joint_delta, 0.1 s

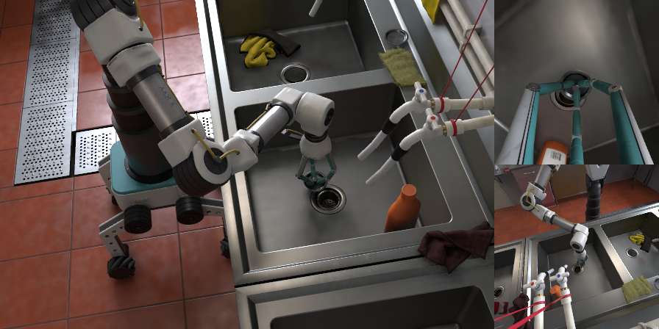R joints 34 52 -65 104 49 -74 21, 473 -294 43, 0 0 -100, 88 48 0, 9, tips 0 -12 200, 8 4 200, -9 6 200. Torso joints 294. Base. Camera 244 -1225 1441, 3 59 -81, 98 -16 -8

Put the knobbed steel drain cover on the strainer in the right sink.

R515500508440527522442491t500502500i498498499m503497499 B500500500
